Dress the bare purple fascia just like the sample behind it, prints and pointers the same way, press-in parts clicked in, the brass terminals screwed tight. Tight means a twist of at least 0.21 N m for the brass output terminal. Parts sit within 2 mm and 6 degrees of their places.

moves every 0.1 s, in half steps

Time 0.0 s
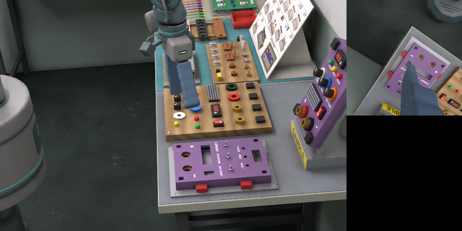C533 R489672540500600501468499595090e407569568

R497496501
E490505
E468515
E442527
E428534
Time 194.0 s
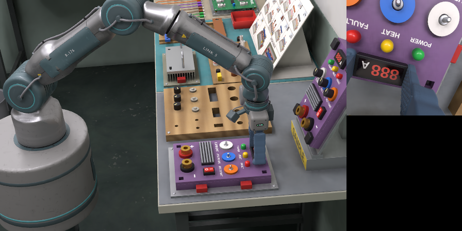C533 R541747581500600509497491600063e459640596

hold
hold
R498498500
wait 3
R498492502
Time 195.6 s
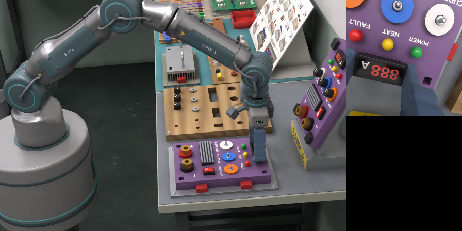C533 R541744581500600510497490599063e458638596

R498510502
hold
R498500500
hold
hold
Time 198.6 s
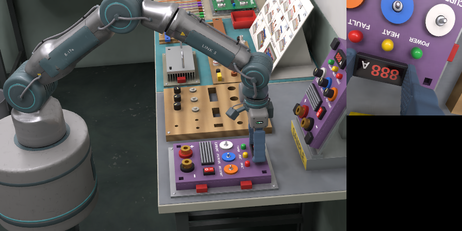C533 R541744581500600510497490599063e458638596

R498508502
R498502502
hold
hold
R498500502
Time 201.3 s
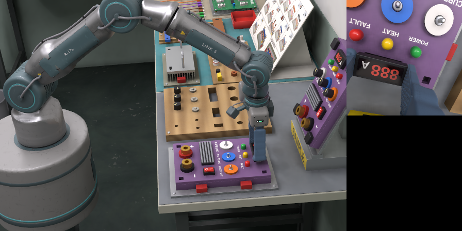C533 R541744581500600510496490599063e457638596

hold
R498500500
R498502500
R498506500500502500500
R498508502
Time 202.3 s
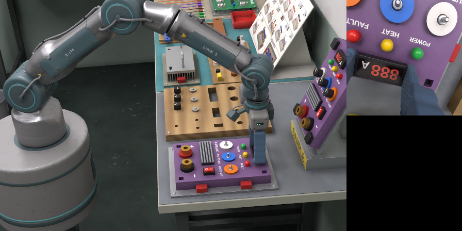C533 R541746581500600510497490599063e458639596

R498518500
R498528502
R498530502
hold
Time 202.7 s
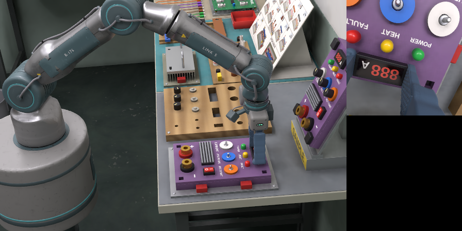C533 R541747581500600509497491600063e459640596

hold
R498510502
R498496502
R496492502
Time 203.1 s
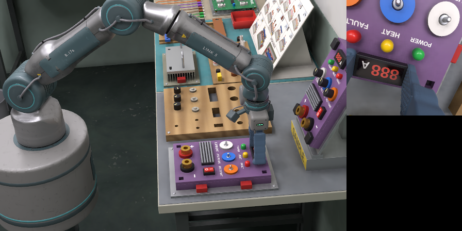C533 R541747581500600509497491600063e459640596

hold
hold
hold
hold
R498490500
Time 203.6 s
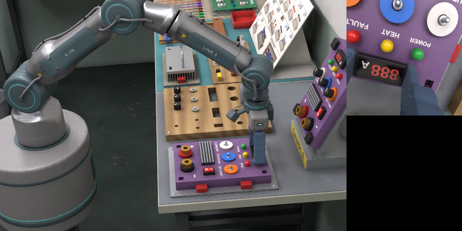C533 R541746581500600510497490599063e458639596

R498486500
R498484502
R498486502
hold
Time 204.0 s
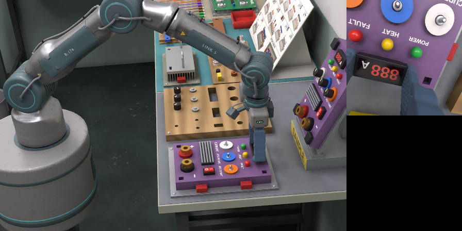C533 R541744581500600510497490599063e458638596

hold
hold
hold
R496500500
R498506500
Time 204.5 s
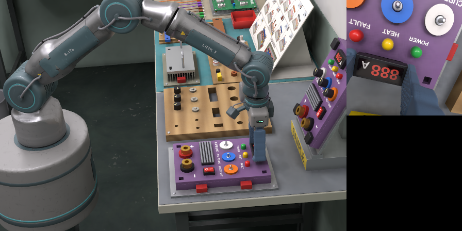C533 R541744581500600510497490599063e458638596

R498510502
R498508502
hold
hold
hold
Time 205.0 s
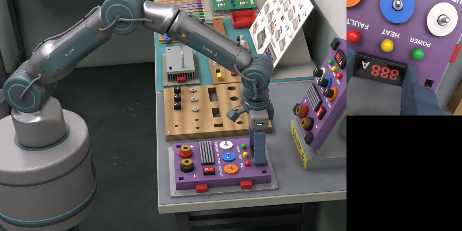C533 R541746581500600510497490599063e458639596

R498500502
R498506502
R498518502
R498528502
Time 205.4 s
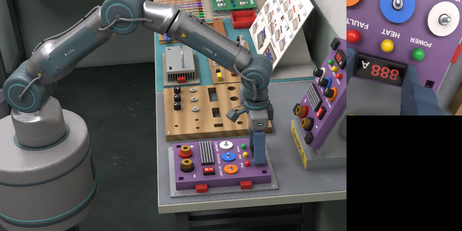C533 R541746581500600508497492600063e458639596

R498530502
hold
hold
R498510502
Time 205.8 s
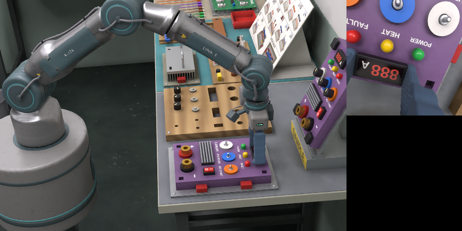C533 R541747581500600509497491600063e459640596

R496496502
R496492502
hold
hold
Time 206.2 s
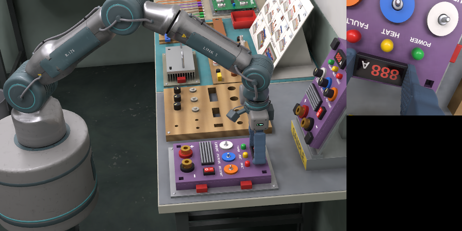C533 R541746581499600510497490599063e458639596

hold
R498496500
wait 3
R498490502
R498486502
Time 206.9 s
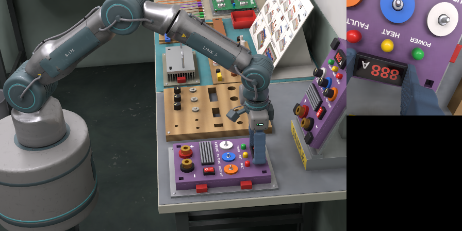C533 R541746581500600510497490599063e458639596

R498484502
R498488500
R498490500
hold
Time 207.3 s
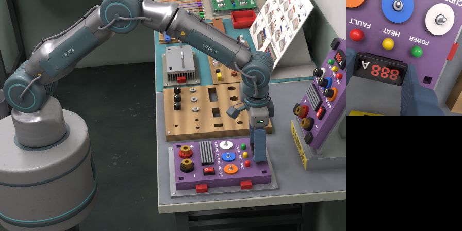C533 R541744581500600510497490599063e458638596

hold
R496498502
hold
R498500502
R498502502
R498506502
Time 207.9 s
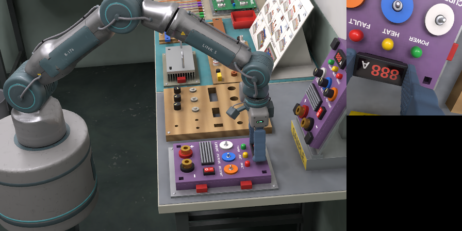C533 R541744581500600510497490599063e458639596

R496508502
R498506500
hold
hold
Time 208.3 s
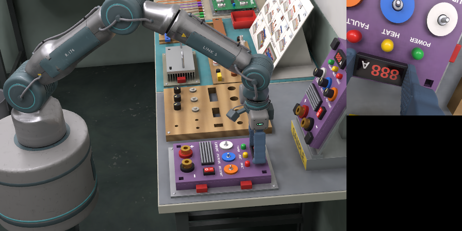C533 R541746581500600510497490599063e458639596

hold
R498500502
R498506502
R498516502504498500500
R496522502508498500500
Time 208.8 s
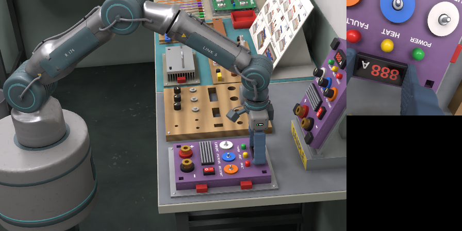C533 R541746581500600509497491600063e459640596

R498524502
hold
hold
R498510502504500500500
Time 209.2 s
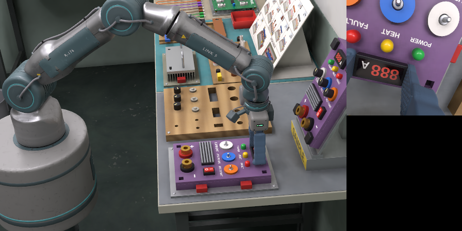C533 R541747581500599510497490599063e459640596

R496500502500500500500
R496496502498498500500
R496494502
hold
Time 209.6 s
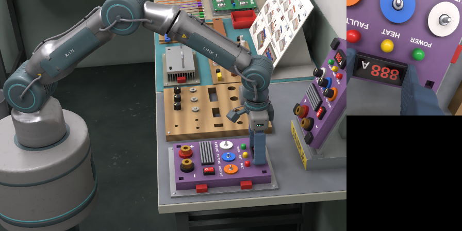C533 R541747581500600509496491599063e459640596

R498492500
hold
hold
R498490500
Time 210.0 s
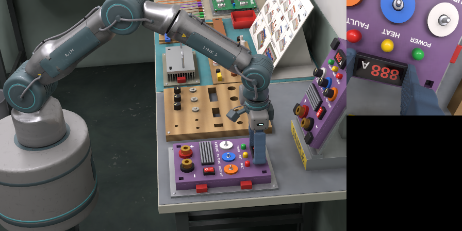C533 R541746581499600510496490599063e458639596

R498484502
R498472502
R498466502
R496464502
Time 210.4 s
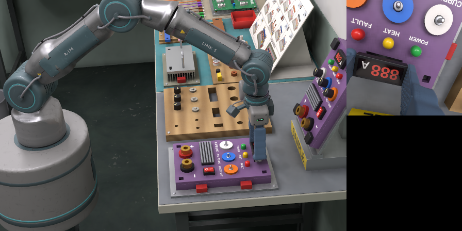C533 R541742581500600509496491599063e457637597

R496470502
R498480500
hold
hold
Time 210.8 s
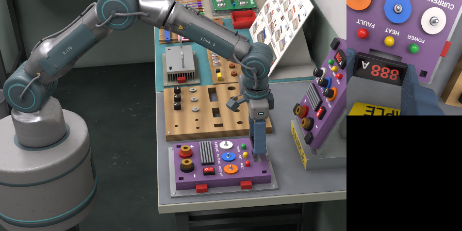C533 R541738581500600509496491599063e456636597

hold
R496516502502502500500
R498532502
R498532502
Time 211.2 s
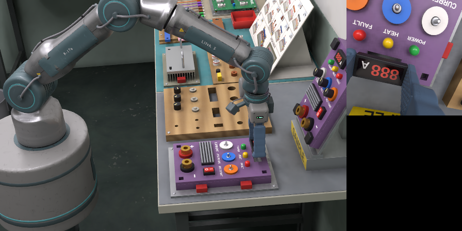C533 R541742581499599510497490599063e457638596

R498518502
R496512502
R498510502
R498506500
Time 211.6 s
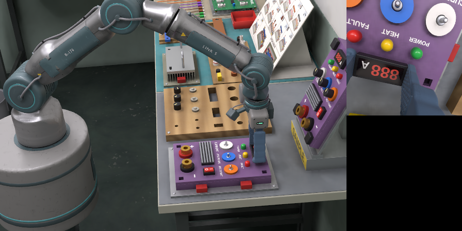C533 R541745581500599510497490599063e458639596

hold
hold
hold
R498500502
R498506502
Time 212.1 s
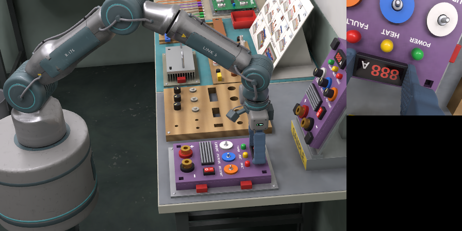C533 R541746581500599510497490599063e458639596

R498514502504500500500
R498522502508500500500
R498524502
hold
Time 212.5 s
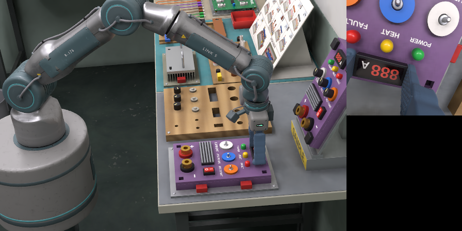C533 R541747581500599510497490599063e459640596

hold
R498506502502498500500
R498494502498500500500
R496492502498500500500
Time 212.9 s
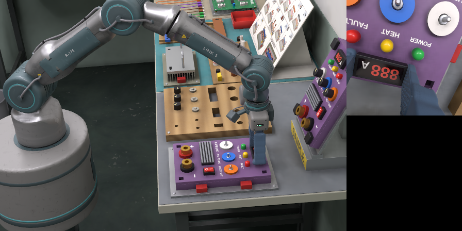C533 R541746581499600509497491600063e459640596

hold
hold
hold
R498496502
hold
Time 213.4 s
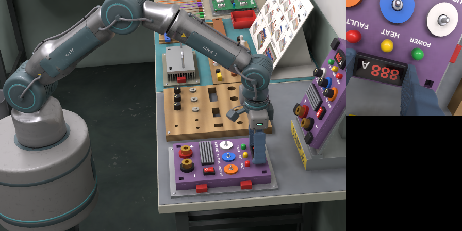C533 R541746581500600509497491600063e458639596

hold
hold
R498500500502500500500
R498502502
R498502502502500500500
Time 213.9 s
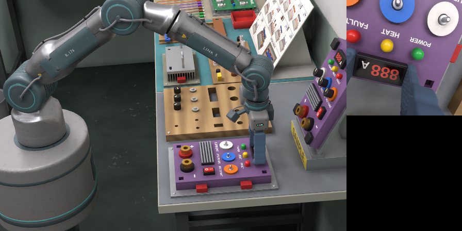C533 R541746581500599510497490599063e459640596

hold
hold
R496508502502500500500
R496514502504500500500
R496520502508500500500
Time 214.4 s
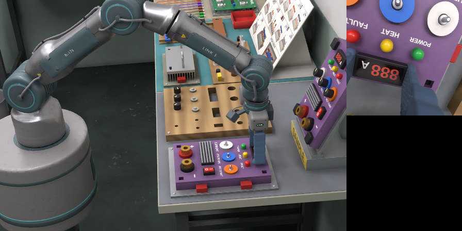C533 R541746581500599510497490599063e459640596

R496526502
R498526504508500502500
R498526504
hold
hold
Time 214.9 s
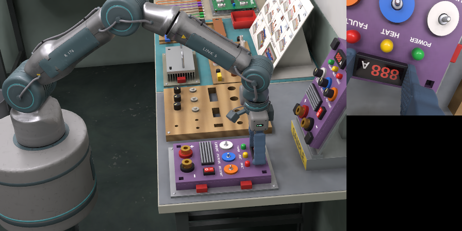C533 R541747581500599510498490599063e459641596

R496518502506498500500
R496510502504498500500
R496504502502498500500
R496500502500498500500
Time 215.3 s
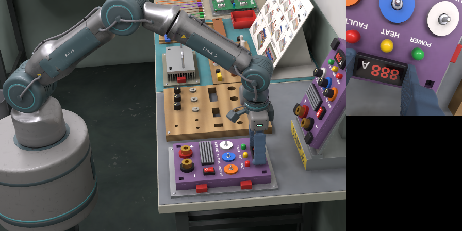C533 R541747581500599510497490599063e459640596

R496498502
hold
hold
hold
R498496502
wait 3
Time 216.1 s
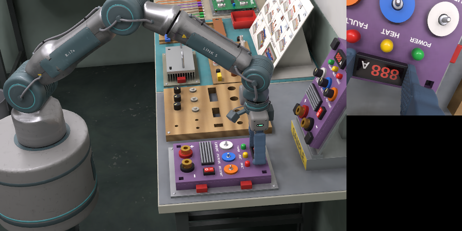C533 R541747581500599510497490599063e459640596

R498494500498500500500
hold
hold
hold
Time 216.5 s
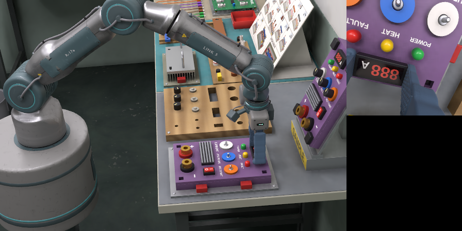C533 R541746581499600509497491599063e459639596

hold
R498490502
R498484502
R496470502502500500500
R496458502
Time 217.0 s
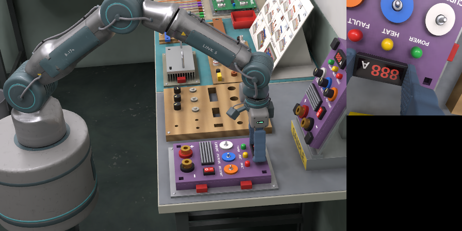C533 R541744581499600510497490599063e458638596

R490444506
R482438512
R474440517
R472450517
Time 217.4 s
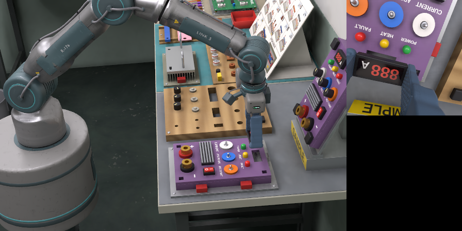C533 R538732583500599510497490599063e452632598

R480472513
R492492504
R508516494
R520532487
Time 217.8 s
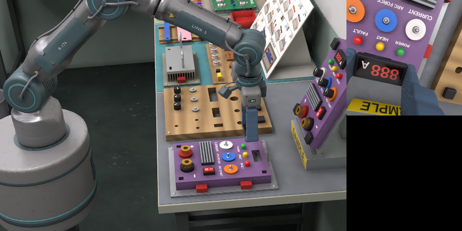C533 R536730584499599510497490599063e451631599

R522548485
R518554487
R510546492
R502532498
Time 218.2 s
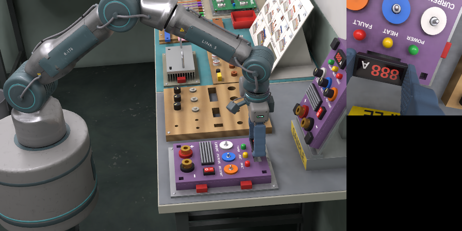C533 R541741581499599511497489599063e457638596

R498514502
hold
hold
hold
R496502500
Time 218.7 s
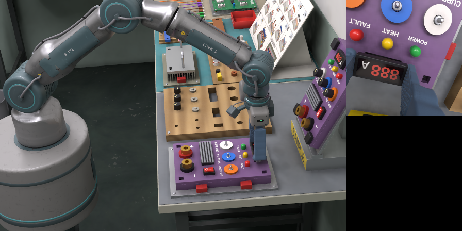C533 R541743581499599510497490599063e458638596

R496506500
R498510500
R498510502
R498506502
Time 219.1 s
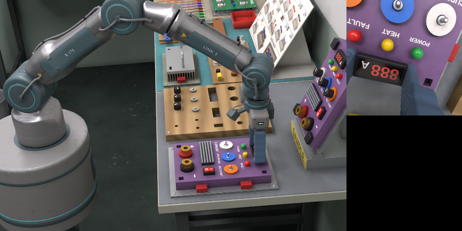C533 R541745581499599511497489599063e458639596

hold
hold
R498500500
R498506500
R498516502504500498500
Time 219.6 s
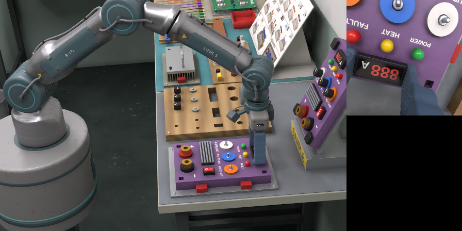C533 R541746581499599510497490599063e459640596

R498522504508500498500
R498524504
hold
hold
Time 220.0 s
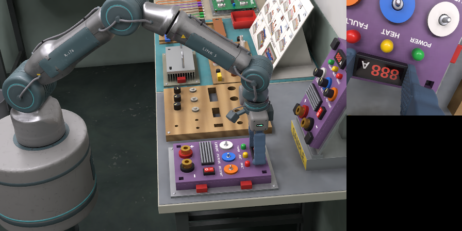C533 R541747581500599510497490599063e459640596

R498508502504500500500
R498494502500500500500
R498492500498500500500
hold
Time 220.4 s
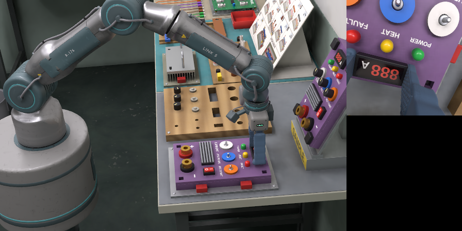C533 R541747581500599510497490599063e458640596

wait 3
R498494500500500500500
R498496502500500500510
R498496502500500500505
hold
hold
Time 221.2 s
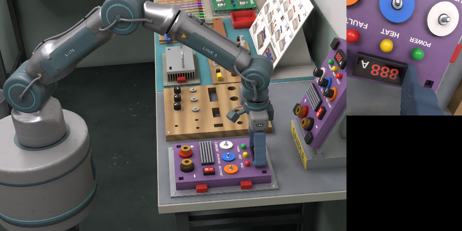C533 R541746581500599510497490599069e458639596

R496498500
hold
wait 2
R498486502
R494474506500502500500
